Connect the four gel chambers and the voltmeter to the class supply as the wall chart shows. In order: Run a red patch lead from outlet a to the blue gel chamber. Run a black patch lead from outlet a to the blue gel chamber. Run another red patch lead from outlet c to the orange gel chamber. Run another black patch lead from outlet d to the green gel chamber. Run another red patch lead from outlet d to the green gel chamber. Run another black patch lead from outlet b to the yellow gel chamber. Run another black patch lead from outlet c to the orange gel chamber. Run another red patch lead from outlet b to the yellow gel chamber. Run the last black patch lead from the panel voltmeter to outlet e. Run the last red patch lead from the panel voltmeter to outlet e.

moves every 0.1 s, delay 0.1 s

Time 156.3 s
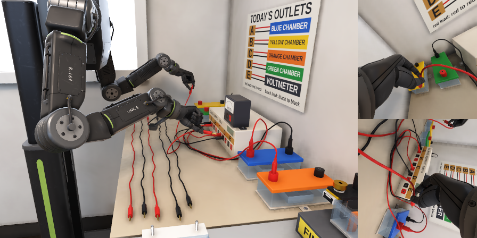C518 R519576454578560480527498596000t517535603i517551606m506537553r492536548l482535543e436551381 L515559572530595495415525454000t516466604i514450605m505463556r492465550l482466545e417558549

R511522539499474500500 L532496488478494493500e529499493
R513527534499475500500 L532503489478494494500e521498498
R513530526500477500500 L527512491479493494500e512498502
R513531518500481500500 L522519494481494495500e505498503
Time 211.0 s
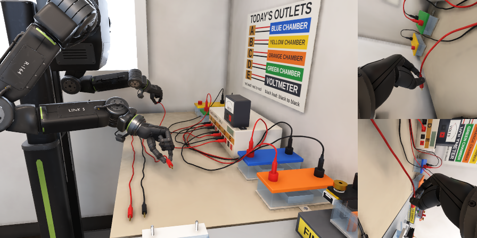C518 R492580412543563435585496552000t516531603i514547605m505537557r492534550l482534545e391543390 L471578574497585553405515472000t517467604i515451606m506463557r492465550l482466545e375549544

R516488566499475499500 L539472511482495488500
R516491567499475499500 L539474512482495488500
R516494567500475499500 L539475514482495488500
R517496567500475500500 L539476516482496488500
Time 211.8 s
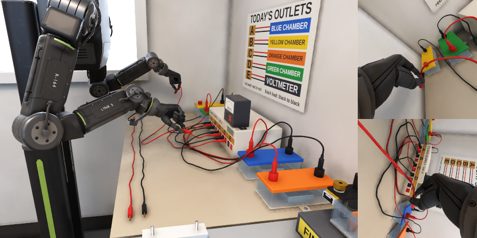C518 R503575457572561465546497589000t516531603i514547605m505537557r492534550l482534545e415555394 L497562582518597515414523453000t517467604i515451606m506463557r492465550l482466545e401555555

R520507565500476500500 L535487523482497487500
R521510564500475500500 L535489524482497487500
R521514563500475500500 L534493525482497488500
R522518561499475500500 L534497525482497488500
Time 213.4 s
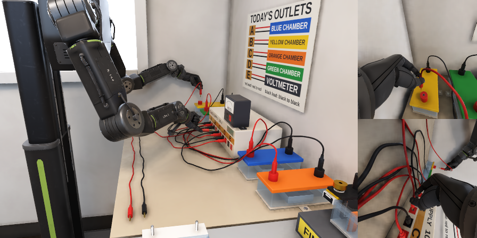C518 R522594507579559515481500598000t516531603i514547605m505537557r492534550l482534545e460556412 L528566601551579466427520435000t516467604i515451606m506463557r492465550l482466545e427552560

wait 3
R498499498 L498498498
hold
hold
R499499498
L499499498
hold
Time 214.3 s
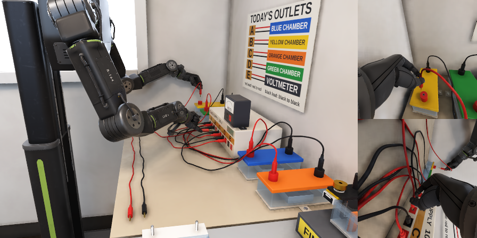C518 R522594506579559515481500598000t516531603i514547605m505537557r492534550l482534545e460556411 L528565601551579467427520435000t516467604i515451606m506463557r492465550l482466545e427552560

hold
R501500499501495499500 L499502498498500501500
R503500498501490499500 L499505498495500501500
R506500498500486499500 L499508498493500501500
R507500497500486500500 L499509498493500500500
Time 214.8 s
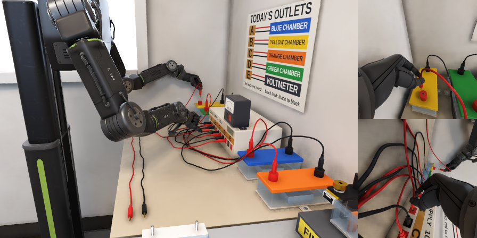C518 R522594506579559519477500597000t516531603i514547605m505537557r492534550l482534545e463554410 L527566601550579465427518435000t516467604i515451606m506463557r492465550l482466545e427552560

R507500497500490500500 L499508499495500500500
R506500498 L498506499
R505499499 L498505499
R505499500500499500500 L498505499
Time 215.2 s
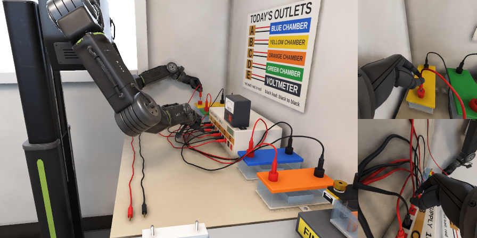C518 R525594506576558529465500594000t516531603i514547605m505537557r492534550l482534545e473548406 L528569600550577460427513434000t516467604i515451606m506463557r492465550l482466545e428552560

R506499500 L499505499
R506499500 L500505499
L500504499
hold
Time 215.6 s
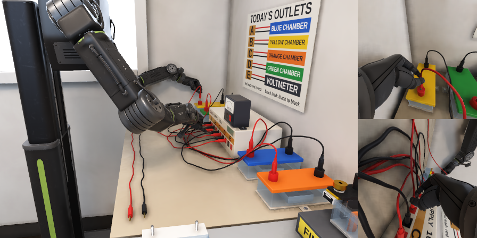C518 R527594506576558529464500593000t516531603i514547605m505537557r492534550l482534545e475546407 L527571600550576460426513434000t516467604i515451606m506463557r492465550l482466545e428552560

hold
hold
hold
R501500500500501500500t497500500i500497499m500500505r500499505l500499504 L499501499t497498499i500505498m500500505r500501505l500501504
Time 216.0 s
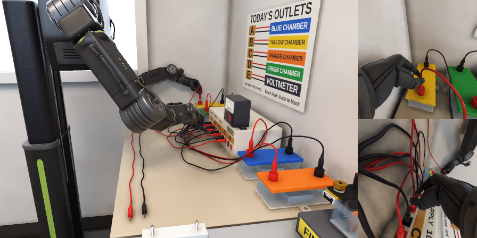C518 R527594506576558529464500593000t516531603i514547605m505537557r492534550l482534545e476546407 L527572600550576460427513433000t516467604i515451606m506463557r492465550l482466545e428552560

R503500500500502500500t497504499i501493497m500500503r500500502l500499502 L499502499t497495498i500509497m500500503r500500502l500501502
R504499500500503500500m500500499r500501499l501500500 L499504499m500500499r500500499l501500500
R505499500500503500500t498506499r500500498 L500505499t499492497
R509499501t498508498i501492498r500500498l501500498 L500509498t499490497i501510497l501499498
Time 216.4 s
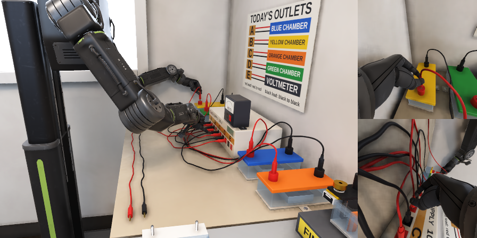C518 R528594507576559528466500594000t516530604i514546605m505537558r492535552l482533547e475547408 L527572600550576460427513433000t515468604i513452605m506463558r492466552l482467547e428552560

R512499501t498510497i501490497m500500497r500500498l500500498 L500511499t500489496i502511496m500500497r500500498l500500498
R514499502t499510496i502488495 L500513499t500488496i503513495r500500498l500500498
R514499501t499511496i503486494m500500498r500500498l500500498 L500514499t500487495i503515494r500500498
R515500501t499512495i503485493m500500498r500501498l500501499 L500515498t498486494i502517493m500500498r500499498l500499498
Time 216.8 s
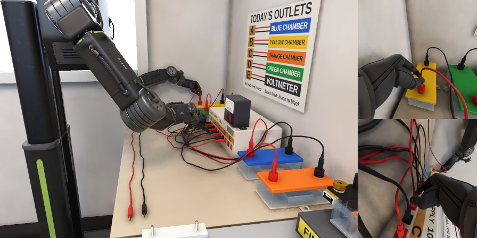C518 R530594507576559527467500594000t517532603i514547605m506537555r492534550l482533545e476546409 L527574601551576460427514433000t517466604i515451606m506463555r492466549l482466545e428553559

R516501501t497512495m500501498l500501499 L501515498m500499498
R515501501i500484493l500501499
Rt496511496r499501499 L501513499499500502500r499499499
hold
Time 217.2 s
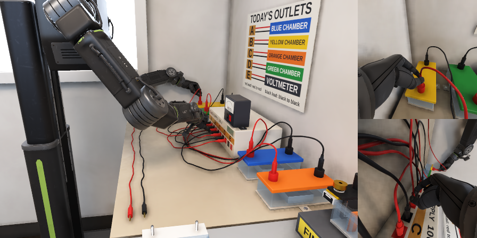C518 R532594507576559527467500594000t519534602i522548606m506538553r492535548l482535543e478545410 L527575600552576460427515433000t516465603i513451606m506462553r492465548l482465543e428553559

hold
Ri492486494
hold
R506501502 L501510498
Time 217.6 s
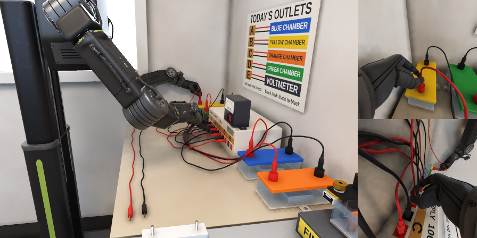C518 R532594507576559527467500594000t518536601i521549606m505538553r491536547l482535543e478545410 L527575600552576460427515433000t517465603i514450606m506462553r491464547l482465543e428553559

R503499502t497507498i497482493 L501506498
R500498502 L501502499
R497498501 L501498499
R496497500t500510497 L501497499
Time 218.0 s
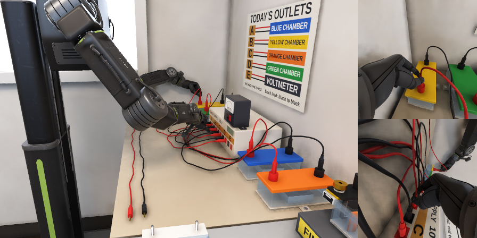C518 R531595507576559526467500594000t515534602i514548606m506538553r491536547l482535543e477546410 L527575600551576460427514433000t516466603i514451606m506462553r491464547l482465543e428553559

L500497498
Rt500511496i502483493
hold
Lt500490496i502511496
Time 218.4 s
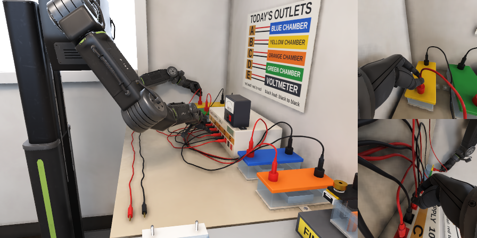C518 R531595507577559526467500595000t515534603i518545605m506538553r491536547l482535543e476546409 L528575600550576460427513433000t515467603i513452605m506462553r491464547l482465543e428553559

Lt499494498i501507498
Lt500494498
R499499499 Lm500500501r500500501
R499499499500500500500 Ll500500501
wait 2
Rt499512495 Lt500494498i501507498
Rt499508497i495490495m500500501r500500501l500500501 Lt500498499i500503499
Rt498499500i494500499m500499505r501498503l500500502 Lt500501500i500499500
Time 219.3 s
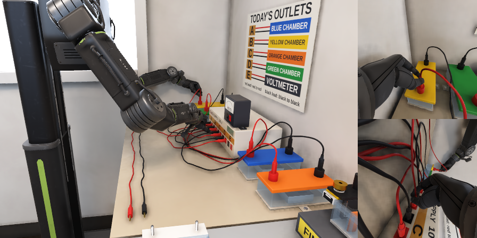C518 R531595507577559526468500595000t515534603i521543605m506538553r491536547l482535543e476547409 L528575600550576459427513433000t515467604i513451606m506462554r491464548l482465544e428553559

Rt498492501i495508500m500499509r501497505l501499506 Lt500501500i500499500
Rt499490501i498510500r500499506l500499503 Lt500502500i500498500
Rt498490501i498509500l500499502 Lt500502500i500498500
Rt499494501r500501503l500500501 Lt500505500i499495499
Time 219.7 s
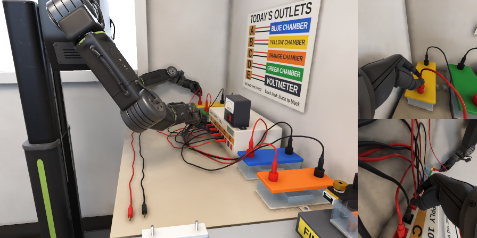C518 R530594507577559526468500595003t514528604i514551605m506536561r492533552l482534547e476547409 L527575600550576459427513433001t515469604i513449606m506462554r491464548l482465544e428553559

Rt499499500i499501500r500500502 Lt499505500i499496499m500501504r500500502l501502502
Rt500501500i500499500l500500501 Lt499505501i500498500m500500504r500500503l500501502
Rl500500501 Lt498503500m499501505r500501505
R498499499 Lt499502500m499499503r500500503l500500501
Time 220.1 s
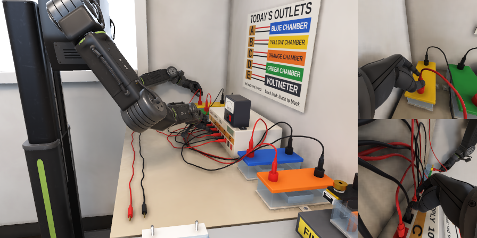C518 R531595507577559526468500595010t512523604i512555605m506537562r492534555l482534548e476547409 L527575600550576459427513433007t514474604i513445605m506463557r491465550l482467545e428553559

R491493496501501500500 L495492500502500501500t499501500m500500502l500500501
R483485492501503500500 L490484501504500502500m500500502r500500502l500500501
R473478482501509500500 L484479499509500504500l500500501
R467474472501516500500 L480479497514501506500m500500502l501500501
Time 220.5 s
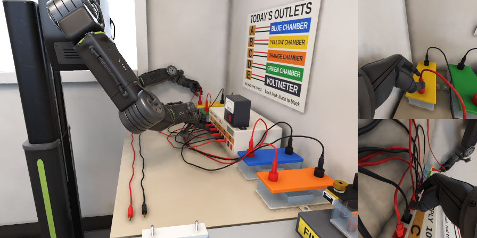C518 R528593506577559526469500595009t512524604i513555605m506537562r492534556l482534549e474548408 L527573601550577461427513433009t513476604i513445606m505463560r491465553l481466547e427553560

R465474461501521500500 L477481493519501508500r500501501l501500501
R467477454501524500500 L475485490520501509500m500500501l500500501
R469481448501525500500 L475490488520501509500l500500501
R471485445501526500500 L474494487520501510500l500500501
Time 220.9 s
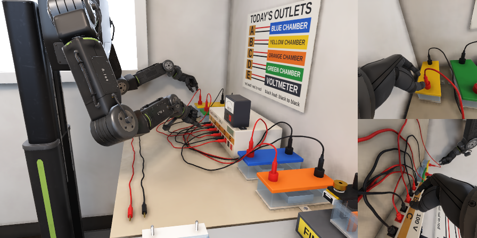C518 R518585496580559511487498599009t512524604i513555605m506537562r492534556l482534549e455555401 L519567600543587475425519437009t513476604i513445606m505463562r491466555l482467548e420553560

R472488443501526500500 L473497485520501510500l500500501
R472490443501526500500 L472498484520502511500
R473492443500526500500 L471500483520502511500l500500501
R474493442500526500500 L471501483520502511500
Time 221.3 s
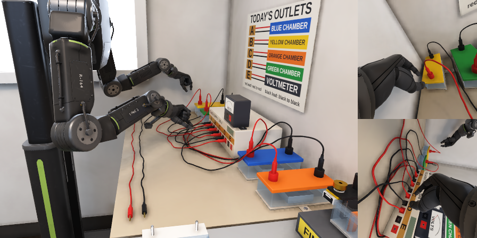C518 R509580477579560490515497599009t512524604i513555605m506537562r492534556l482534549e433557395 L510566596532595496422524443009t513476604i513445606m505463562r491466555l482467549e412555558

R475495441500526500500 L470503483520502511500
R476497441501525500500 L468504483519502511500
R476498441501525500500 L467506482519502512500
R477499441500525500500 L465507481519503512500
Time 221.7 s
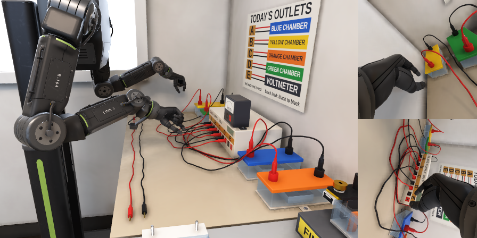C518 R501579458573561469542496591009t512524604i513555605m506537562r492534556l482534549e413554393 L500567591520596517417526450009t513476604i513445606m505463562r491466555l482467550e403555554

R477501441500526501500 L463509481519503513500
R478502440500526501500 L462510482518504513500
R479503440500526501500 L460511482518504513500
R480504440500525500500 L458513482518505513500
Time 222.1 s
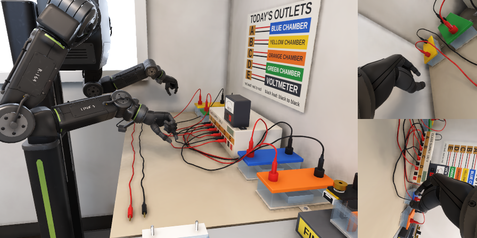C518 R493579438561562451565495575009t512524604i513555605m506537562r492534556l482534549e396547392 L488570586507592538412524458009t513476604i513445606m505463562r491466555l482467550e393555550

R480506440500525500500 L455515482517505513500
R480508440501525501500 L453516482517506514500
R481510440501525501500 L449519483517506514500
R482512441501525501500e482489510 L447522483517507514500
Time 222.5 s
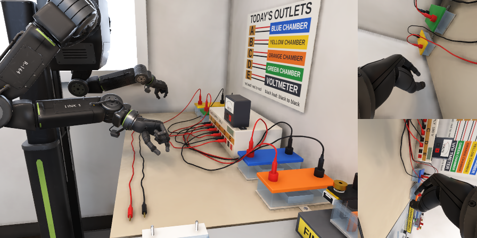C518 R486580418545563437584495555009t512524604i513555605m506537562r492534556l482534549e385540394 L473575580497583555407518468009t513476604i513445606m505463562r491466555l482467550e379551544

R483515441500525501500e489492505 L446527485516508513500
R483519443500525501500e496496498 L448530486515508512500e458470479
R486522452500521501500e501499495 L458532489512506510500e470476481
R490525464500515501500e503502497 L470531491508504507500
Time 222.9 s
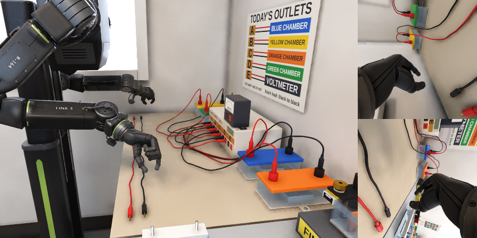C518 R480584398525564428595496530009t512524604i513555605m506537562r492534556l482534549e380537396 L456582576491571570403509478009t513476604i513445606m505463562r491466555l482467550e363542536

R494521477500509500500 L483524495505502504500
R497515487500505500500 L491517498
R499508494500503500500 L496509500501501501500
R500504497 Le499498507
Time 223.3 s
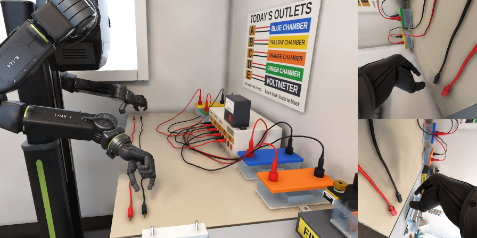C518 R477591388515564425599496516009t512524604i513555605m506537562r492534556l482534549e381537395 L448591574489564576402504482009t513476604i513445606m505463562r491466555l482467550e359538532

hold
L500501500
hold
hold
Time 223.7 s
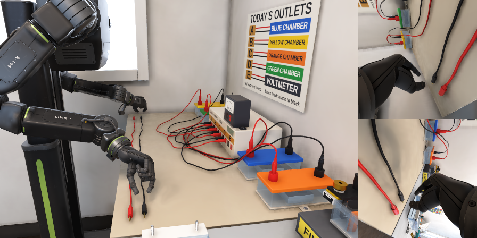C518 R477592387514564425599496515009t512524604i513555605m506537562r492534556l482534549e381538395 L447592574490564576402504483009t513476604i513445606m505463562r491466555l482467550e359538533

hold
hold
L501500500
R501501501 L502500501
R502501502 L502501501
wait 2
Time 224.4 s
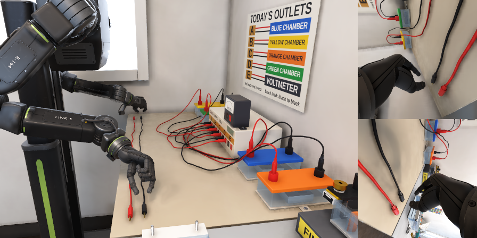C518 R477592387514564425599496515009t512524604i513555605m506537562r492534556l482534549e381538396 L447592574489564576402504483009t513476604i513445606m505463562r491466555l482467550e359538534

hold
R500502500 L501502500
R501512501 L500512501
R501522501 L500523501500501500500
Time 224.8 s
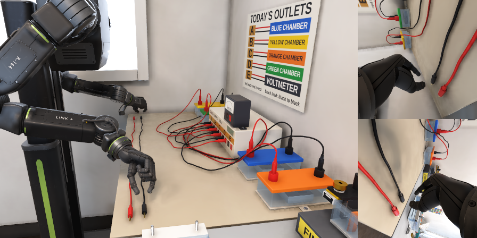C518 R477593388514564425599496515009t512524604i513555605m506537562r492534556l482534549e382538396 L447592574489564576402504483009t513476604i513445606m505463562r491466555l482467550e359538534

R501526502 L500527501
R501523501500499500500 L500524500
R501516501 L500517500
R501510500 L500510500
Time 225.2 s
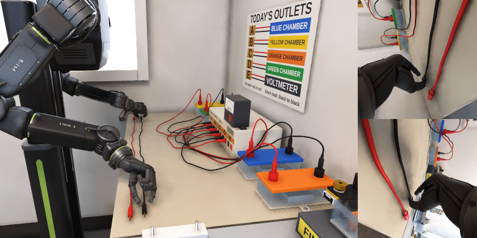C518 R478600388515564425599496516009t512524604i513555605m506537562r492534556l482534549e383541398 L447600574490564576401504484009t513476604i513445606m505463562r491466555l482467550e361540532

L500505500
Le501500504
R500501500
hold
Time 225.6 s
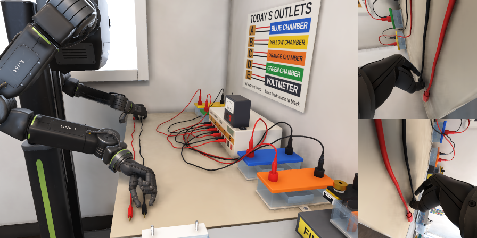C518 R478602388515564425599496516009t512524604i513555605m506537562r492534556l482534549e384541399 L447602574490564576401504484009t512476604i513445606m505463562r491466555l482467550e362541532

hold
R501501499t501502500i500497500l501499501 L502500503t500498500i500504499l501501501
R501500498t501504500i501495500 L503500505t500496500i500506499
R501500498 Li500506500
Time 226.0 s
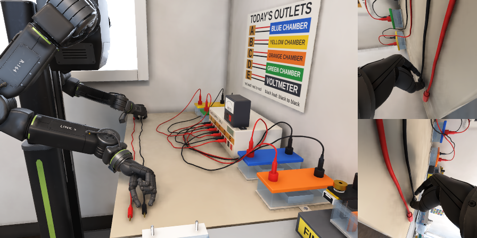C518 R477602388515564425599496516008t512525604i513553605m506537562r492534556l482533550e384541399 L447602575490564576401504484007t512475604i513447605m505463562r491466555l482467550e362541533

Rt501504500i500495500 L502500503t500496500
Rt501504500 Lt501500500i500501500
Rt501503500i500498500 Lt501496499i501504498l500500499
R501497500t501504499i501496498r500500499 L500497500t501492498i501508497m500500497r500500497l500500498
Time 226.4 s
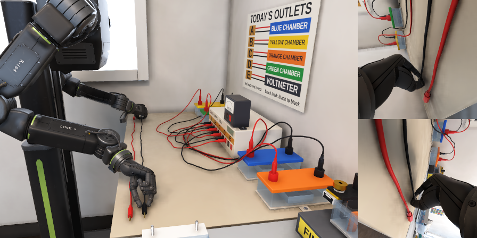C518 R478602388515564425599496516002t512528605i513549606m506537562r492534556l482533550e384541398 L448602576490564576401504484004t512473604i513450606m505463562r491466555l482468550e362541534

R501495500t501507498i501493497m500500498r500500497l500500498 L500495500t501494498i501505498
R501495500t501505498i501494498m500500497 L500495500i500503499l501500498
Rl500500498 L500497500m500500497r500500498l501500498
Rm500500497r500500498l500500498 Lt500497499
